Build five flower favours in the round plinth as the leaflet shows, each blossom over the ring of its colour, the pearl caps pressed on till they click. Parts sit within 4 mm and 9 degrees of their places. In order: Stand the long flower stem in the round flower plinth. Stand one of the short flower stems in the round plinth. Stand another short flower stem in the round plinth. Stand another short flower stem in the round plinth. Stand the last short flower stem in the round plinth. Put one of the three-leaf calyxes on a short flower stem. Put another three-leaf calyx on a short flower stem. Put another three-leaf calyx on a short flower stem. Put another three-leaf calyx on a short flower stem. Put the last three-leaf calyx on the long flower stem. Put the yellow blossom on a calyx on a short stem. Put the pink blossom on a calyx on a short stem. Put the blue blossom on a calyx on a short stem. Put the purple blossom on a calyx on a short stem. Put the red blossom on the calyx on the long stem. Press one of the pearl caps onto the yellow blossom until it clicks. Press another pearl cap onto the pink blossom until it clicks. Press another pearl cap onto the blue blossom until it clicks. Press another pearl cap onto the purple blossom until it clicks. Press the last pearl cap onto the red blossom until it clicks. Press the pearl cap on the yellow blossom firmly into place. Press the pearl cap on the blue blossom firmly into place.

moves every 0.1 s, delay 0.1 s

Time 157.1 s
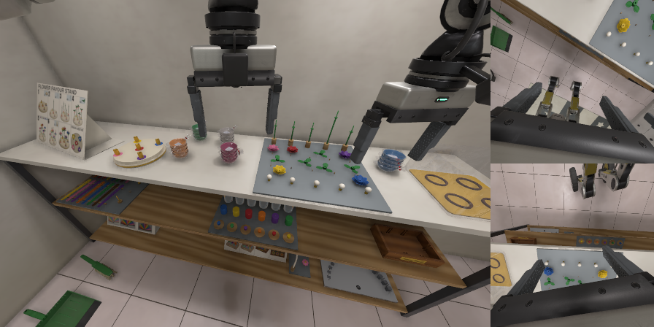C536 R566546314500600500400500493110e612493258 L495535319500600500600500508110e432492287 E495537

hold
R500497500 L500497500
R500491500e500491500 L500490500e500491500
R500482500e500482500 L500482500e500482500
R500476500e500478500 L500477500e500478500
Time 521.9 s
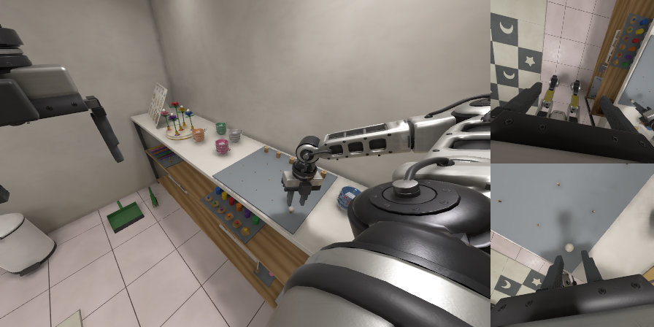C535 R543612347500600500600500505034e597526311 L437537295500600500571500570110e409493230 E455535

hold
hold
hold
R499500500
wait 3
R497503504500497500500
R495508506500494500500
R497513505
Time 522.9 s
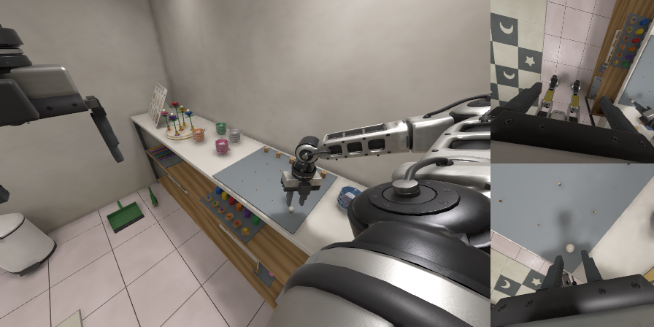C535 R542613348500600500600500508034e596527313 L437537295500600500571500570110e409493230 E455535

R499517501500498500500
R500517500
R500514500
R500509500
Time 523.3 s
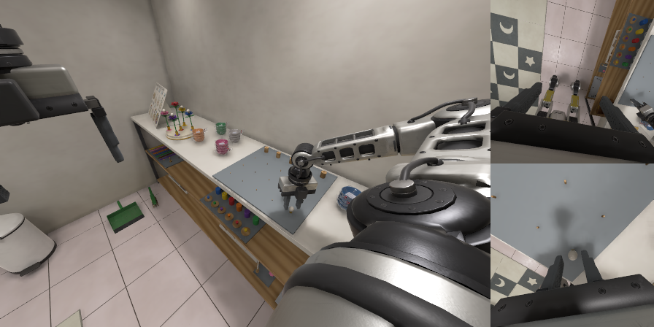C535 R541620349500600500599500511034e594529315 L437537295500600500571500570110e409493230 E455535

R501504500
R500501500
hold
R500501500500500500466
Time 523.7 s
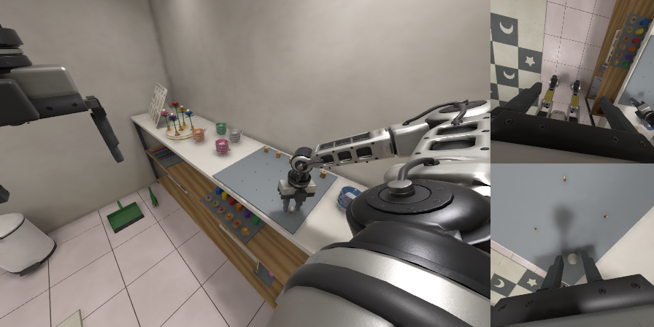C535 R541621349500600500599500511034e594529316 L437537295500600500571500570110e409493230 E455535

hold
R500500500
hold
R500498500
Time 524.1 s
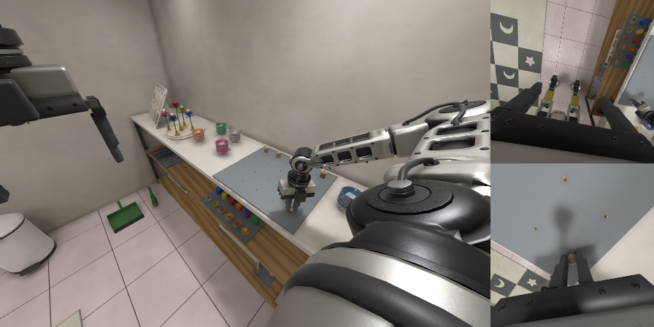C535 R541621349500600500599500511016e594529316 L437537295500600500571500570110e409493230 E455535

R500489500
R499479502
R494469510500501500500
R487462520499503500500
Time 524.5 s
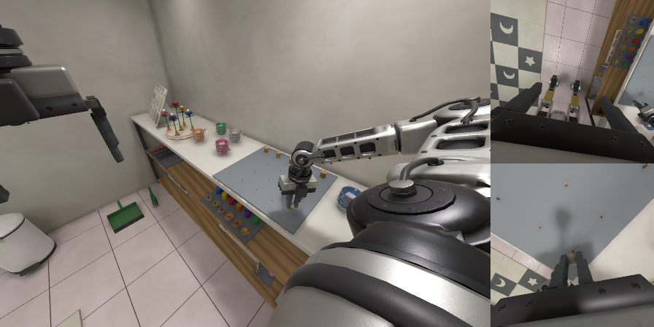C535 R540613351500600501599500510016e595528314 L437537295500600500571500570110e409493230 E455535

R482461526499503500500
R480462529500503500500
R480463531500504500500
R479464532500504500500
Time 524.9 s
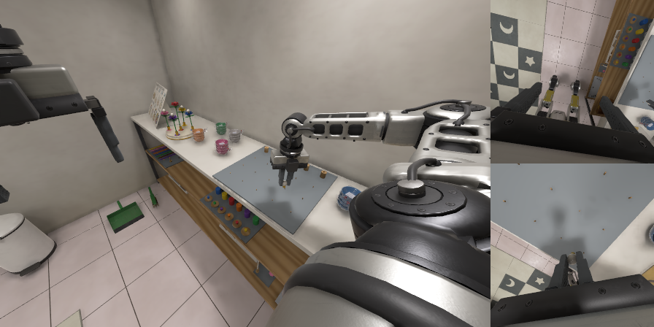C535 R532595363499600500600501505016e590532321 L437537295500600500571500570110e409493230 E455535

R479465532500504499500
R479465532501504499500
R479465532501504500500
R479465532500504500500
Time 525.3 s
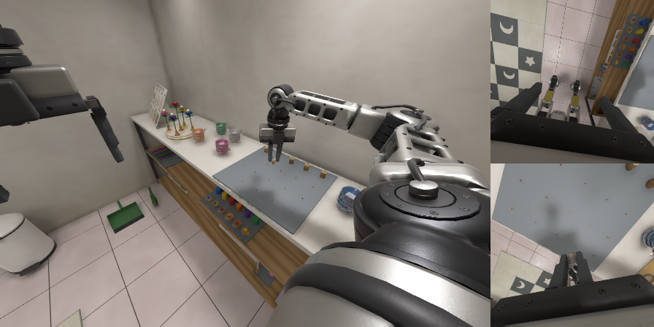C535 R523580377500600500600500499016e577538331 L437537295500600500571500570110e409493230 E455535

R478465532500504500500e458499523
R478465532501504500500e456492520
R480466531501503499500e455487517
R481469529501503499500e456479512 Le500499500
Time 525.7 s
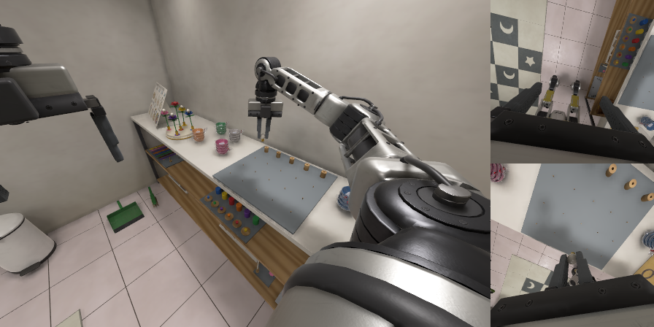C535 R514564391500600499600500493016e557536340 L437537295500600500571500570110e409493230 E455535

R485476523501503500500e465479507
R491483516502502500500
R496492509
hold
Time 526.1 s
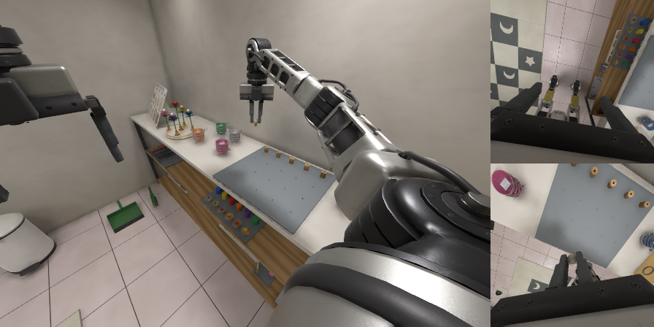C535 R509556398500600500600500490016e546528343 L437537295500600500571500570110e409493230 E455535

hold
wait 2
B501500500
B504500500
B509500500
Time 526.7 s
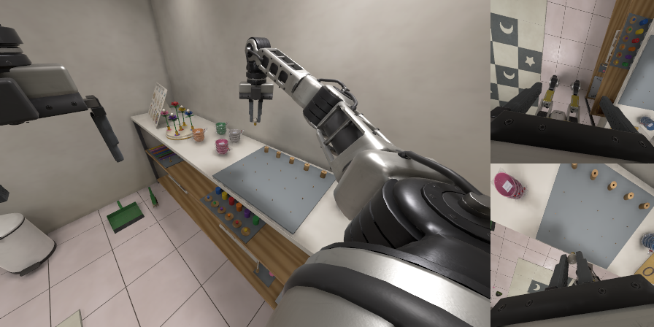C535 R509556399500600500600500490016e546528343 L437537295500600500571500570110e409493230 E455535

B516500500
B522500501
B529500501
B535500501
